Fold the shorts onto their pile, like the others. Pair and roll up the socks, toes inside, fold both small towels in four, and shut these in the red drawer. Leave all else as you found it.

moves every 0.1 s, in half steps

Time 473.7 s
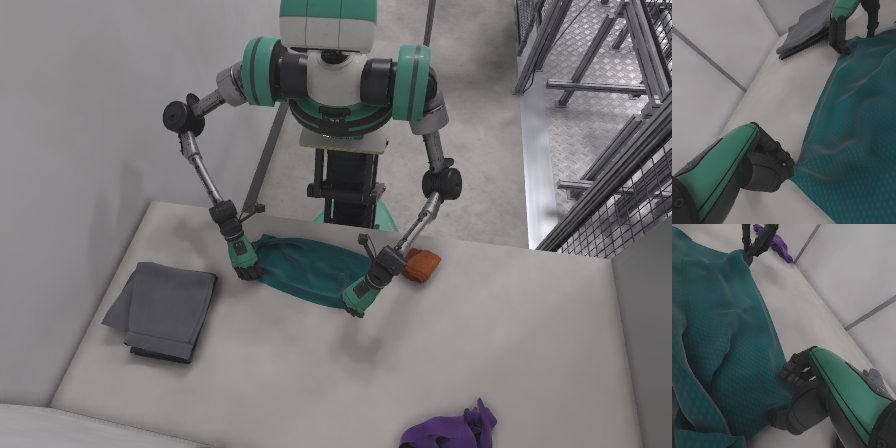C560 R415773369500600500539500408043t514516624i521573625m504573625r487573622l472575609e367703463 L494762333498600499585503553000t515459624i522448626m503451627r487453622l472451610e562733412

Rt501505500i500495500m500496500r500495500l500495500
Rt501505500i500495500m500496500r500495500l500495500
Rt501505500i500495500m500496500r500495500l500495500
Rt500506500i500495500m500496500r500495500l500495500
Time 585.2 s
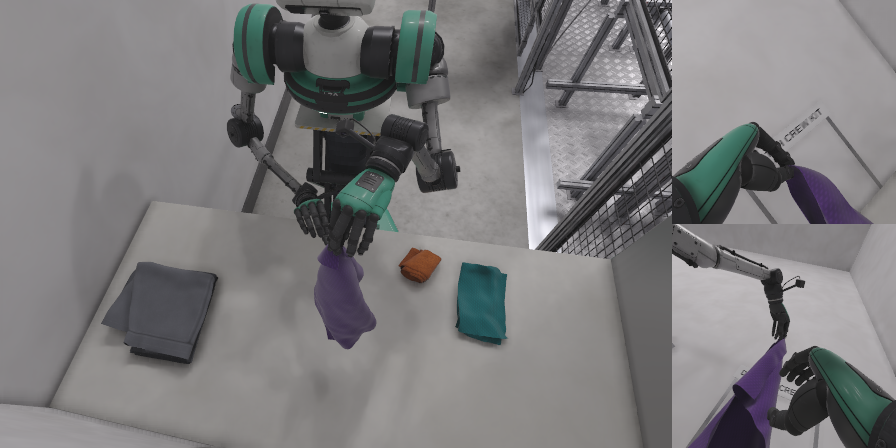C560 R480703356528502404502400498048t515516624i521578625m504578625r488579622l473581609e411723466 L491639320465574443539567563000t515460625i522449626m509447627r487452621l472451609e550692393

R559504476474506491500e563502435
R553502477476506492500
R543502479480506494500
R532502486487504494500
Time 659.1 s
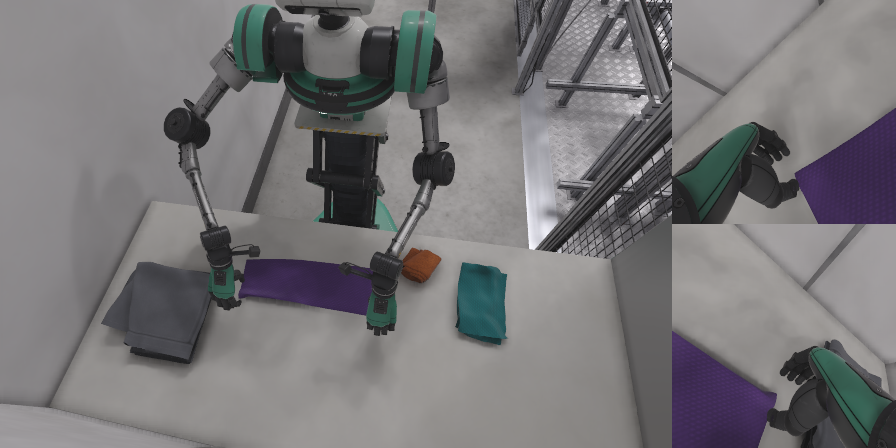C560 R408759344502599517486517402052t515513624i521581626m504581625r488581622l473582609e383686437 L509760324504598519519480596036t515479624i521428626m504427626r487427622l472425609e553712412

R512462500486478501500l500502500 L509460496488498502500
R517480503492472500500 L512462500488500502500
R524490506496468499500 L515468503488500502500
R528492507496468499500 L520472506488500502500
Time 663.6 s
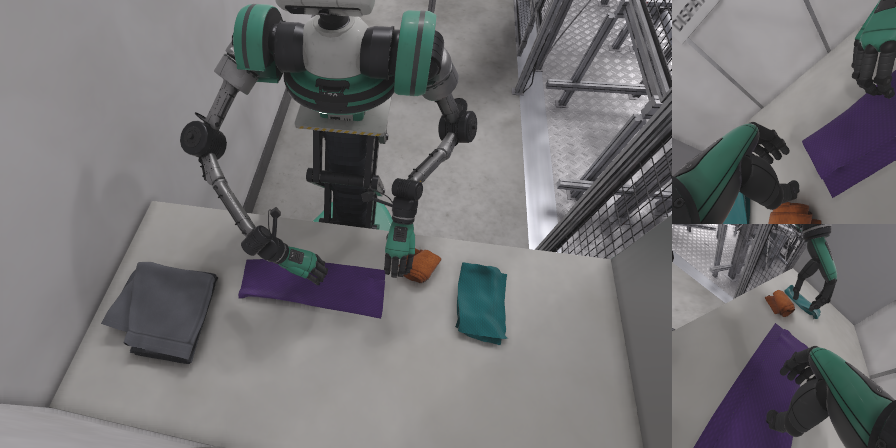C560 R460757357500600500599501483054t515512624i521581626m504582625r488582622l473584609e395690428 L520746356497599483520517596040t515480624i521425626m504425626r487425622l472423609e577720455

L455538499510500498500
L457542498510500498500
L463544499510500498500
L467542498508500498500
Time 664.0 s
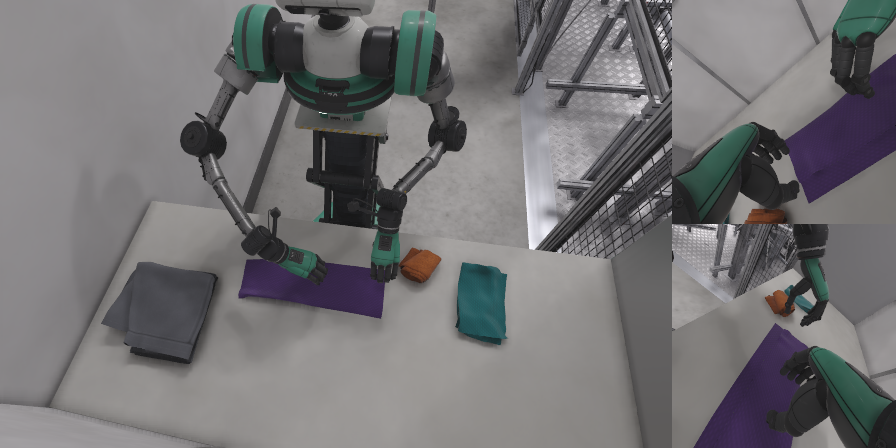C560 R460757357500600500599500483054t515512624i521581626m504582625r488582622l473584609e395690428 L511755356498600491520509598040t515480624i521425626m504425626r487425622l472423609e569723451

L473538497506500499500
L481530498506500499500
L487520498
L494510499
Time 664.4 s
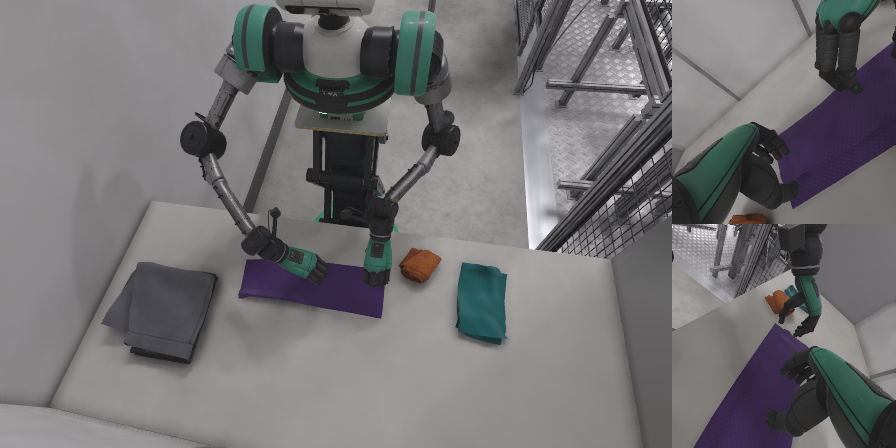C560 R460757357500600500599500483054t515512624i521581626m504582625r488582622l473584609e395690428 L507761355499600495520505598040t515480624i521425626m504425626r487425622l472423609e565724449

hold
hold
hold
R500502500 L504490501498502502500
R500506498 L511480502496506503500
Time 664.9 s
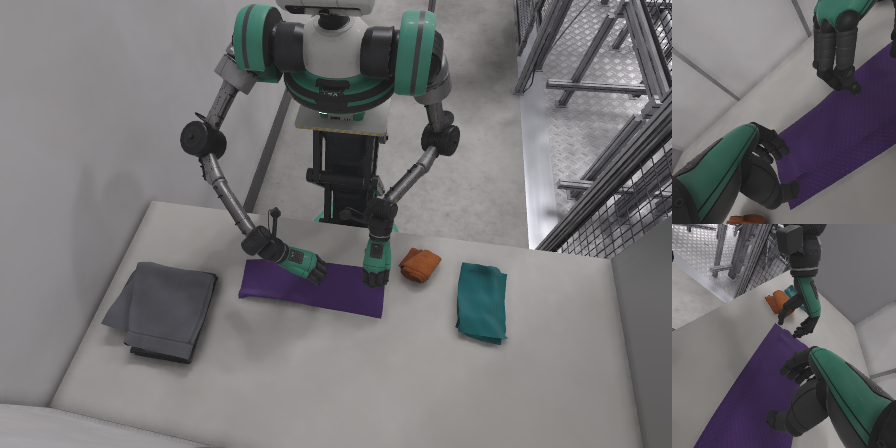C560 R460757357500600500599500483054t515512624i521581626m504582625r488582622l473584609e395690428 L507762355499600494521506598040t515480624i521425626m504425626r487425622l472423609e565724449

R501510496500498500500 L519468502494508501500
R503512495e509498492 L525460503494510501500
R503514495 L529456504493512503500
R501514494 L532456508493514503500
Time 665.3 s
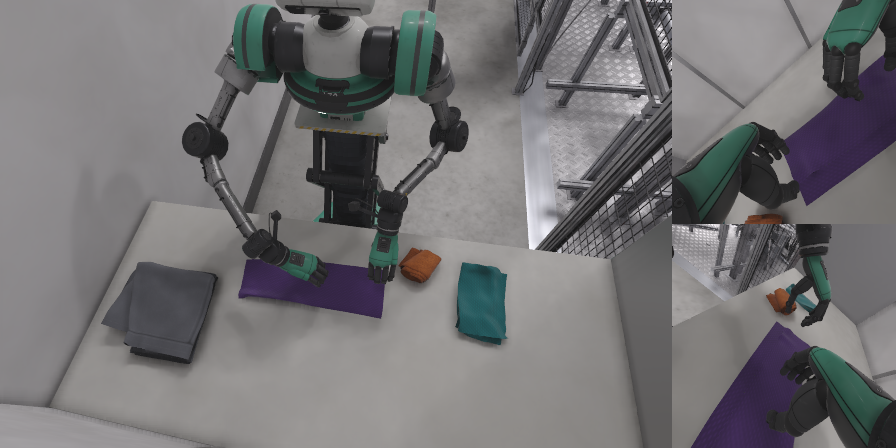C560 R460759356499600500599501484054t515512624i521581626m504582625r488582622l473584609e396690427 L512754356497599490527511596040t515480624i521425626m504425626r487425622l472423609e572722450

R501516496500498500500 L533460510493514503500
R501514496 L533462512493514503500
R502516498 L537464511491514504500e559464519
R502516498498498500500 L537464513489514506500e561458523
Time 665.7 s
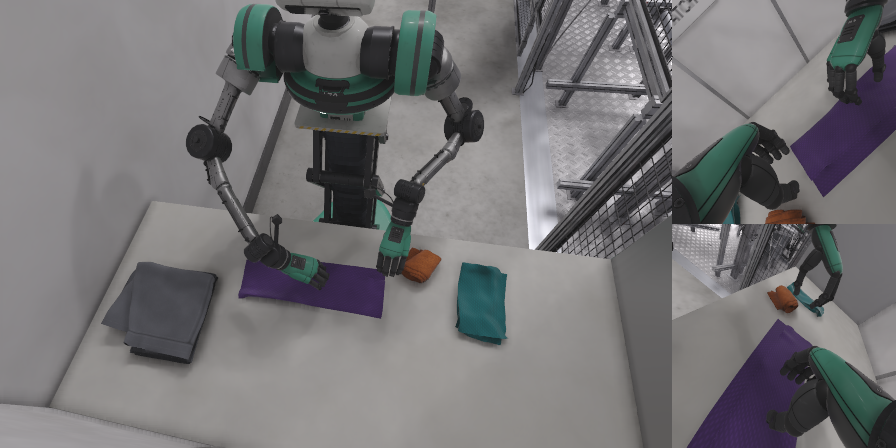C560 R460763355500600501599500485054t515512624i521581626m504582625r488582622l473584609e399692426 L518746358493598484536517591040t515480624i521425626m504425626r487425622l472423609e583716454

R500516498 L540466517489514506500
R500516500 L541470521489514506500
R500516500 L541472523489516506500
R500516500 L541476523491516506500
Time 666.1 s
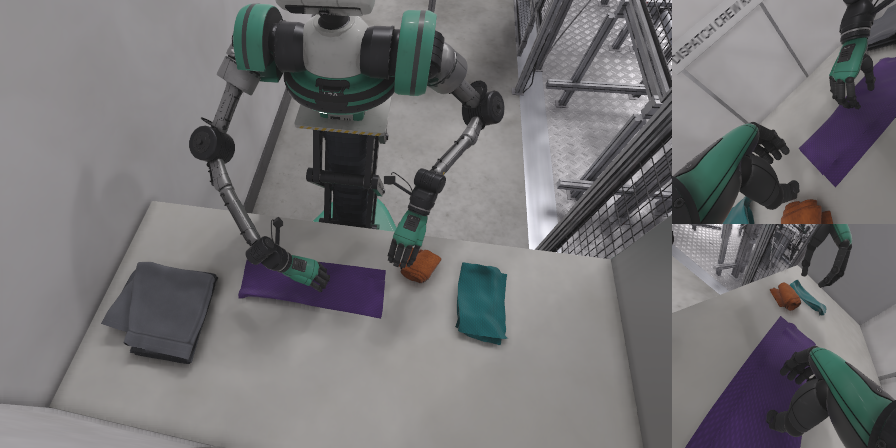C560 R460766355499600500599501486054t515512624i521581626m504582625r488582622l473584609e400693426 L527739362487596477545527585040t515480624i521425626m504425626r487425622l472423609e596705460

R500514500 L541478524491514506500
R500514500 L540480525491514506500
R500512500 L538482525491512506500
R500510500 L533486522493510503500
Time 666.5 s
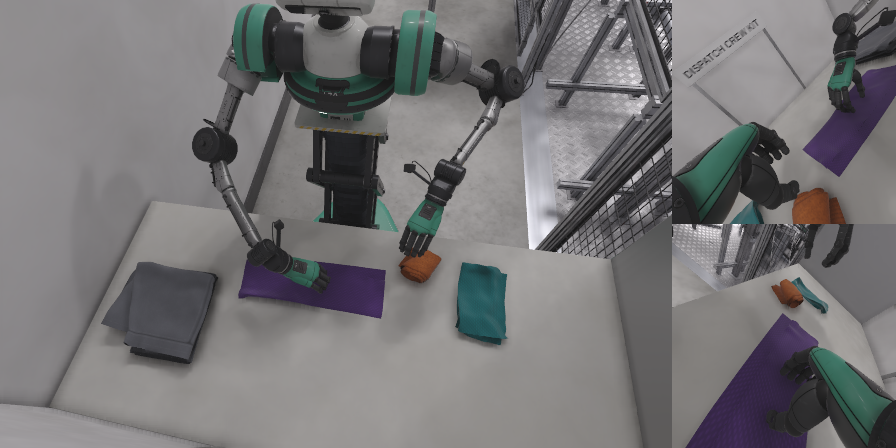C560 R460769355499600500599501486054t515512624i521581626m504582625r488582622l473584609e402694426 L535735366480594472552534578040t515480624i521425626m504425626r487425622l472423609e605692468

R500508500 L526490517494508503500
R500506500 L516494511496506503500
R500504500 L509498504
hold
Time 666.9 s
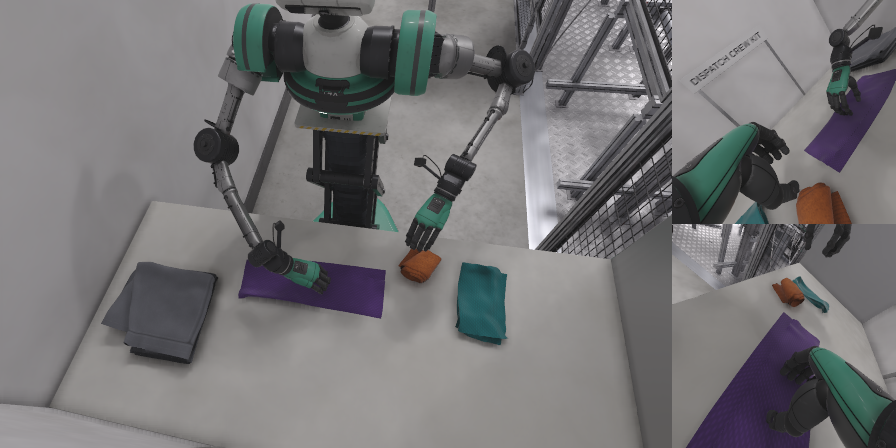C560 R461771355499600500599501486054t515512624i521581626m504582625r488582622l473584609e402695426 L538733369477593470554538575040t515480624i521425626m504425626r487425622l472423609e609684470

hold
hold
R500500500
R500504500
R500506500
